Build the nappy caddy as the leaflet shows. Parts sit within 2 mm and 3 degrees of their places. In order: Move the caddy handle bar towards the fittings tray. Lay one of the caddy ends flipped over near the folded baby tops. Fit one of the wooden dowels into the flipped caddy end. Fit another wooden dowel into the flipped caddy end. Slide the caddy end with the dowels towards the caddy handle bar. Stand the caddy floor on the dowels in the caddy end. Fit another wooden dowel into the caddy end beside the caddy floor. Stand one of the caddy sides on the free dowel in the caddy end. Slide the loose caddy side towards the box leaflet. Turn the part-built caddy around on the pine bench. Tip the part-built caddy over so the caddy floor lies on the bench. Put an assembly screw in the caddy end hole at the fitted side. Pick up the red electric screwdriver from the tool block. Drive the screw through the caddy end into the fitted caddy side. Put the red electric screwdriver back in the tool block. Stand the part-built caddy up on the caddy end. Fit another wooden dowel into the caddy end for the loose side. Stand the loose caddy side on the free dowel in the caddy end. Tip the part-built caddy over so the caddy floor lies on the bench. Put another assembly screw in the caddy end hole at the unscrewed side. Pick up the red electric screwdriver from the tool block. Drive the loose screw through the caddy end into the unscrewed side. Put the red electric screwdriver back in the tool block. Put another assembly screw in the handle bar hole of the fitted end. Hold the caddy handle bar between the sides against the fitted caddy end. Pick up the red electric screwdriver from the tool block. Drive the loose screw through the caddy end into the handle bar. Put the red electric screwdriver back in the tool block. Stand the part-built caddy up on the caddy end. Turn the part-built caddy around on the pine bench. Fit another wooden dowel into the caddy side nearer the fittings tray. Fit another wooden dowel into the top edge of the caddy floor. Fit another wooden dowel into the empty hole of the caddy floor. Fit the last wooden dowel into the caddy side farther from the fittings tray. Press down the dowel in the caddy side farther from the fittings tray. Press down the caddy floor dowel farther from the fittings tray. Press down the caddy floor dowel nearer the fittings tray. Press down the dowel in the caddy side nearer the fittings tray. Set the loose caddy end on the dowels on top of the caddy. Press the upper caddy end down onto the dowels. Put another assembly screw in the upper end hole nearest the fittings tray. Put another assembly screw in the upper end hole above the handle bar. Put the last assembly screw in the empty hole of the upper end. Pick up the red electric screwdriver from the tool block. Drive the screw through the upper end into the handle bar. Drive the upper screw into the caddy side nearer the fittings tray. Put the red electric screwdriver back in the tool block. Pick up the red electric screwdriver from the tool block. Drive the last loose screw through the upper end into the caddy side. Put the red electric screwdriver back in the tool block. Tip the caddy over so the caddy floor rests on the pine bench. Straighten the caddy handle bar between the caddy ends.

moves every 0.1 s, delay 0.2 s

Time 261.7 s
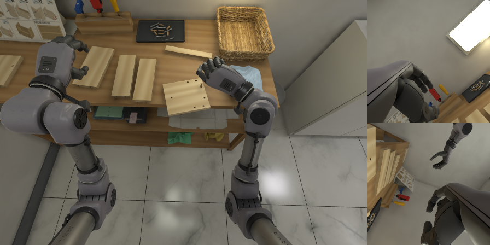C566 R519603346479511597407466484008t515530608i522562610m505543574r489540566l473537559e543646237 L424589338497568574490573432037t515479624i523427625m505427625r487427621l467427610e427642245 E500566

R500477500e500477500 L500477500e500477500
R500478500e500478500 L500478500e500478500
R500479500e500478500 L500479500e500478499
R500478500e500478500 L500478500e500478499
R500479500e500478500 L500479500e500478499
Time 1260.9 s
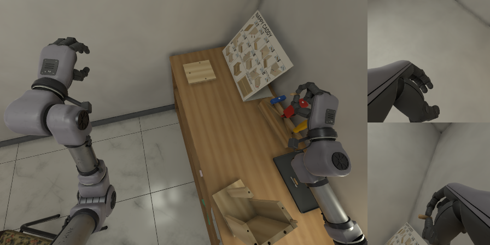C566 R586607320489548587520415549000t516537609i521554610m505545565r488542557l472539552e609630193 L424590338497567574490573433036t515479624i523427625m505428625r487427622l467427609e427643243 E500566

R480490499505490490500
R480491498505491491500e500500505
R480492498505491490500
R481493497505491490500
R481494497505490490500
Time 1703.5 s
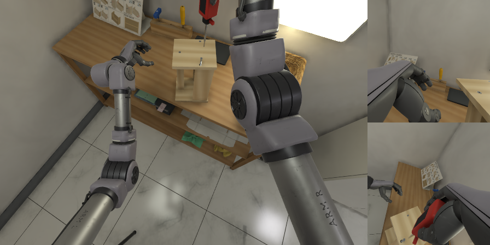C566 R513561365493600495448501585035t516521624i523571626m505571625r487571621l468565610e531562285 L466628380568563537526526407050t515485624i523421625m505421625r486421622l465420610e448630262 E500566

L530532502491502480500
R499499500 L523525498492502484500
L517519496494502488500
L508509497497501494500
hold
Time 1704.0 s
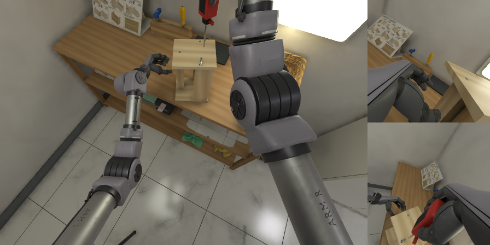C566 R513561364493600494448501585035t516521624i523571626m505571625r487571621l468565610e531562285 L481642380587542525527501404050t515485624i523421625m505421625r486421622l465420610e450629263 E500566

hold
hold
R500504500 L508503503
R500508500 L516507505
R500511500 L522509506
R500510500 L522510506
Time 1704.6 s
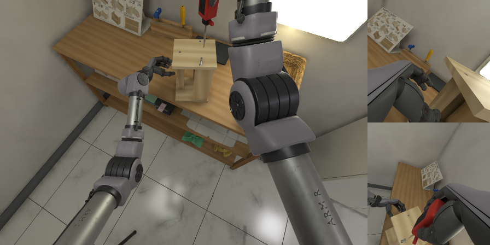C566 R513563364493600494448501585035t516521624i523571626m505571625r487571621l468565610e531564285 L485645381588541524526500404050t515485624i523421625m505421625r486421622l465420610e452628264 E500566

R500510500 L518508506
R500506500 L513506504
L507503503
hold
R500499501
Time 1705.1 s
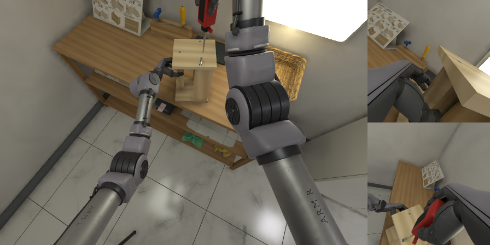C566 R513568364493600494448501585035t516521624i523571626m505571625r487571621l468565610e531569285 L493648383588541524526500404050t515485624i523421625m505421625r486421622l465420610e456624266 E500566

hold
R500499500t505547478m500484494r500495499 Lt500498500i500502500m500501500r500502500
Lt500494500i500505500m500505500r500505500l501503500
L500500500r500505500
Li500505500m500505500r500505500
Lt500496500i500505500m500505500r501506500l501503500
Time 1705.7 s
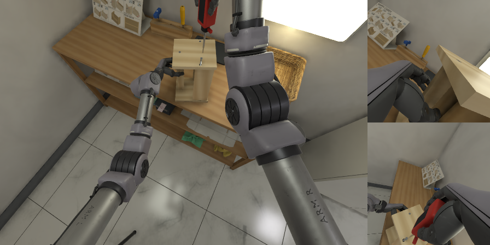C566 R513568364493600494448501585035t516521624i523571626m505571625r487571621l468565610e531569285 L493648383588541524526500404042t515481624i523425625m505425625r487425622l466422610e456624266 E500566

Li500505500m500505500r501506500
Lt500496500i500505500m500505500r501506500l501503500
Lt500496500i500505500m500505500r501506500l501503500
Lt500496500i500505500m500505500r501506500
Lt500496500i500505500m500505500r501506500l501503500
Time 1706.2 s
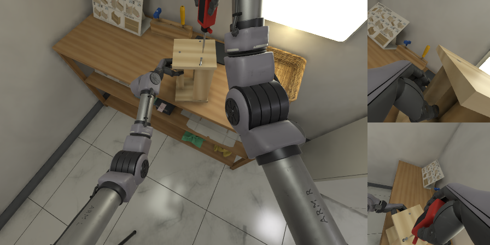C566 R513568364493600494448501585035t516521624i523571626m505571625r487571621l468565610e531569285 L493648383588541524526500404029t515476624i522432625m505432625r487433622l466426610e456624266 E500566

Lt500496500i500505500m500505500r500503500l501504500
Lt500496500i500505500m500505500r500501499
Lt500496500i499505500m500505500r500500499l501505500
Lt500496500i499505500m500505500l501506499
Lt500496500i499506500m500500499l501506499
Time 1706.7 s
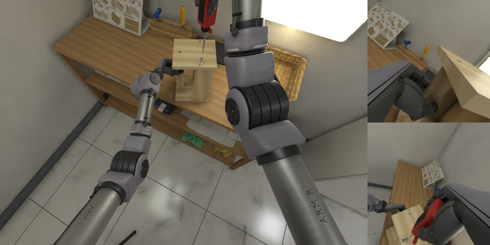C566 R513567364493600494448501585035t516521624i523571626m505571625r487571621l468565610e531569285 L493648383588541524526500404016t515470624i522440626m505439625r488436622l467431610e456624266 E500566

Lt500495500i500502500m500499500l501506500
Rt504547478r500494499 Lt502483494i499509496m500505497r500502499l501507500
Lt504466484i499518491m500511496r500504499l502509500
Lt507455473i498526486m500515493r500506498
Lt507457474
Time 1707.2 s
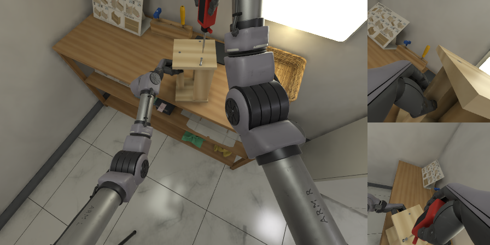C566 R513568364493600494448501585035t515521624i523571626m505571625r487572622l468565610e530569285 L493648383588541524526500404010t515466624i521442625m505440625r488437621l470442609e456624266 E500566

Li498527487m500515494r500506498
Ll500501500
Lm500515493
Li498527486
L500500500500500500500
R501502503499500501500
R502507506497500502500
R503511509495500502500
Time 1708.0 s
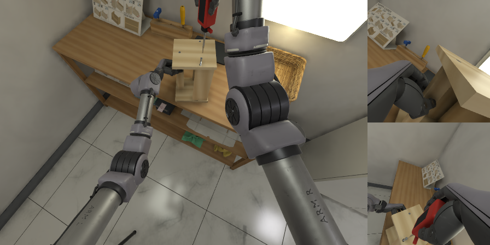C566 R513568364493600494448501585035t514521624i523571626m505571625r487572622l468565610e531569285 L493648383588541524526500403009t514465623i521442626m505440625r488437621l471447609e456624266 E500566

R503511509495500502500
R503507506 L500500501
R502502503499500501500
R500500501
hold
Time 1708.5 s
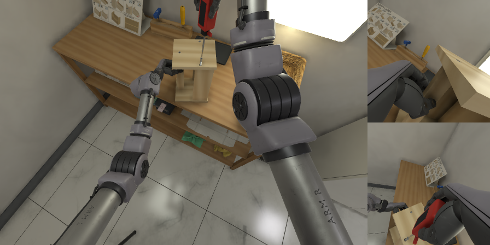C566 R514572368490599488447505585035t514521624i523571626m505572625r487572622l468565610e534565285 L493648383588541524526500403009t514465623i521442626m505440625r488437621l471447609e456624266 E500566

hold
R500501499
R500503499
R500504499t507547478r500492498
R500502500
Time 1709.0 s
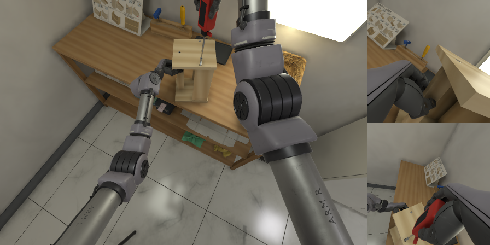C566 R514573367489599488447505585035t514521624i523571626m505572625r487572622l468565610e534566285 L493648383588541524526500403009t514465623i521442626m505440625r488437621l471447609e456624266 E500566

R500501500
hold
Lt509458476m500516493
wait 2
R500500500
R500501500
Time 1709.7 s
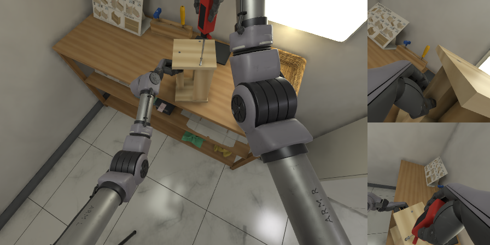C566 R514574367489599488447505585035t515521624i523571626m505571625r487571622l468565610e533567285 L493648383588541524526500403009t515465623i521442626m505440625r488437621l471447609e456624266 E500566

R500502500
hold
R500501501
hold
R500500501
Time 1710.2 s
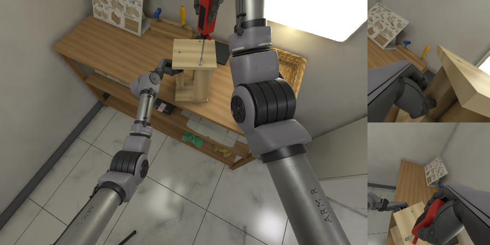C566 R514575367489599488447505585035t516521624i523571626m505571625r487571622l468565610e533568285 L493648383588541524526500403009t515465623i521442626m505441626r488438621l471447609e456624266 E500566

R501501501
hold
R501501500
hold
R499501500
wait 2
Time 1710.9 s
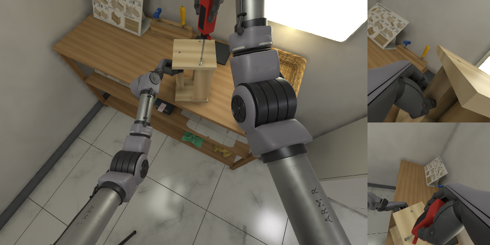C566 R514575368489599488447505585035t516521624i523571626m505571625r487571622l468565610e533568285 L493648383588541524526500403009t515465624i521443626m505441625r488438621l471447609e456624266 E500566

R500501499
hold
hold
hold
R500502500
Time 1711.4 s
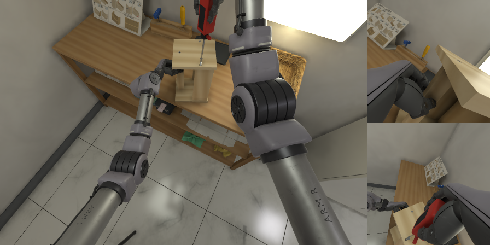C566 R514575367489599488447505585035t516521624i523571626m505571625r487571622l468565610e533568285 L493648383588541524526500403009t515465624i521443625m505441625r488438621l471447609e456624266 E500566

R501504500
R501506500
hold
R500507500 Lm500516492
hold
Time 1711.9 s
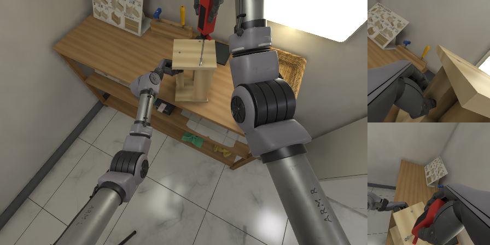C566 R514575367489599488447505585035t515521624i523571626m505571625r487572622l468565610e533569285 L493648383588541524526500403009t515465624i521443625m505441625r488438621l471447609e456624266 E500566

R499507498500500499500
R499507496501500499500
R498507495502501499500
R498507495502501498500
R497508494502501498500
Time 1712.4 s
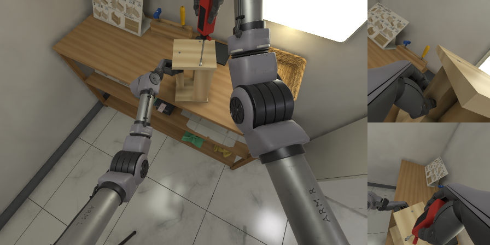C566 R513576367490599489446504584035t514521624i523571626m505571625r487572622l468565610e532571285 L493648383588541524526500403009t515465624i521443625m505441625r488438621l471447609e456624266 E500566

R498507494502501498500
R499507495502501499500
Ri498474491r500492498
R501507499
R501507500r500492498
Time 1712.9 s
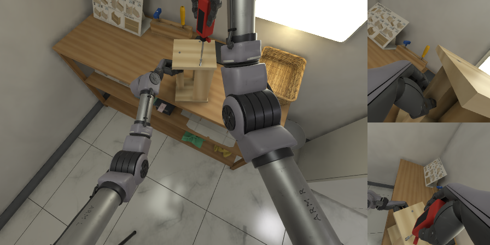C566 R512576364492600494447501585035t513521624i523570626m505572625r487573622l468565610e530576284 L493648383588541524526500403009t515465624i521443625m505441625r488438621l471447609e456624266 E500566

R501507500
R501507500t511547479r499492498
hold
hold
Rt512548478r499492498
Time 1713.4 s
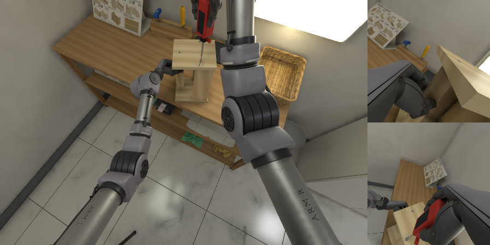C566 R512577364493600493446502584035t511521624i523570625m505572625r487574622l468565610e530576284 L493648383588541524526500403009t515465624i521443625m505441625r488438621l471447609e456624266 E500566

Rr499492498
Rt513548478r499492498
Rr499492498
Rr499492498
Rr499492498 Lt509459476m500517491
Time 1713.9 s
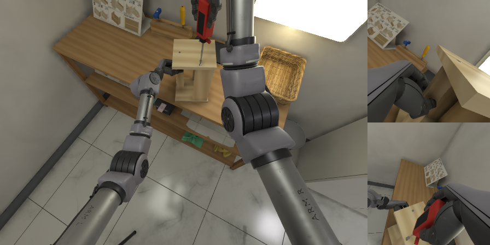C566 R512578364493599493446502584035t512521624i523570625m505572625r487574622l468565610e530577284 L493648383588541524526500403009t515465624i521443625m505441625r488438621l471447609e456624266 E500566

Rt513548478r499492498
Rr499492498
R500501500r499492498
Rt514548478r499492498
Rr499492498
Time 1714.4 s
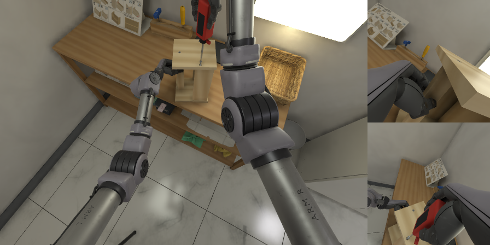C566 R512578364493599493446502584035t512521624i523570625m505572625r487574622l468565610e530577284 L493648383588541524526500403009t515465624i521443625m505441625r488438621l471447609e456624266 E500566

Rr499492498
Rr499493498
Rr499493498
Rr499493498
Rt514548478r499493498
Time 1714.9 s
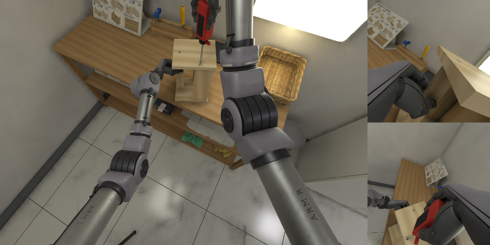C566 R512579364493599493446502584035t513521624i523570626m505572626r487574621l468565610e530578284 L493648383588541524526500403009t515465624i521443625m505441625r488437621l471447609e456624266 E500566

Rr499493498
Rm500482493r499493498
Rt515548477r499493499
Rr499494499
Rt511548478r499494499
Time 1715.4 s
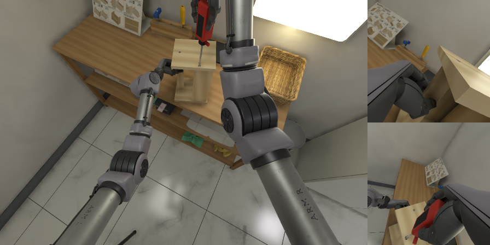C566 R512579364492599492446502584035t516521624i523571626m505572626r487573621l468565610e530578284 L493648383588541523525500403009t514465623i521443625m505440625r488437621l471447609e456624266 E500566

Rr499494499
Rr499494499
Rr499494499
Rr499494499
Rr499494499
Rr499493498
Rr499493498
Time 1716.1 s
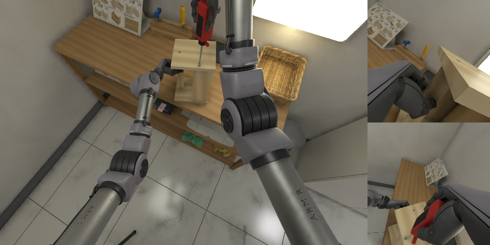C566 R512579364492599493446502584035t517520624i523571626m505571626r487572621l468565610e530578284 L493648383588541523525500403009t514465623i521443625m505440626r488437622l471447609e455624266 E500566

R501497501t510548478r499493498
R500500501r499494499
R500502500r499494499
R499505500r499494499
R500508499r499493498
R499510499r499493498
R499511499t509548478r499493498
R499511499r499494499
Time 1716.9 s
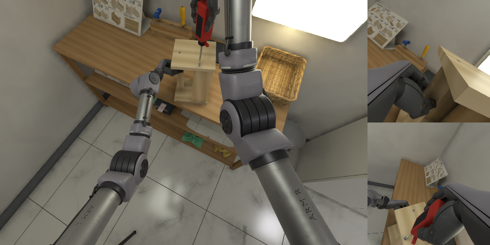C566 R512580364492600494446501584035t517520624i523570626m505571625r487572621l468565610e529579284 L493648383588541523525500403009t514466624i521443625m505440625r488437622l471447609e455624266 E500566

R500511498m500484494r499495499
R500512498r499494499
Rr499493498 Lt510459477m500518490r500507498
Rt507548478i498473490m500484495
hold
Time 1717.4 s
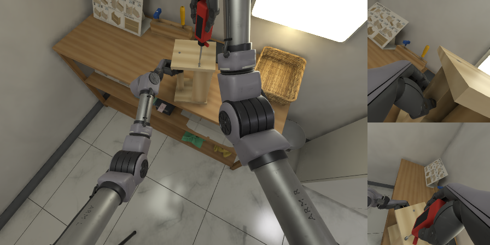C566 R511580364493600494446501584035t514521624i523570626m505572625r487574622l468565610e529580283 L493648383588541523525500403009t514466624i521443625m505441625r488437621l471447609e455624266 E500566

Rr501493499
Rt514548479r501493499
hold
R501511500t521549480i498480492
hold
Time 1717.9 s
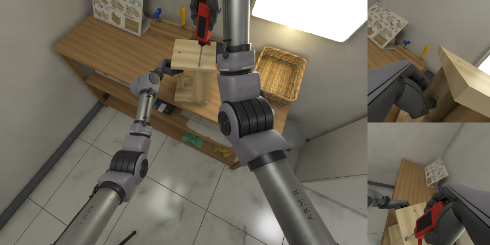C566 R511580364493600494445501584033t498520622i522564624m505572626r486578622l468565610e529580283 L493648383588541523525501403009t515466624i521443625m505440625r488437622l471447609e455624266 E500566

R502511501t526549480i499483493
R502511500
R502511500t528549480r500491498
R502511500
R501511500t529550479 Lr500508497
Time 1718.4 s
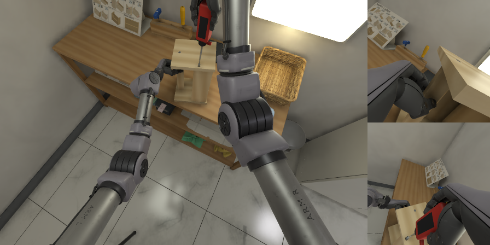C566 R511581364493600494445501584032t496520621i522563624m505572625r486579622l468565610e529581283 L493648383588541523525501403009t515465624i521443625m505440626r488437622l471447609e455624266 E500566

R501512500
R500512499t521550478i498479492r500494499
hold
R500513499t516549480i498478492
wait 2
R500512499
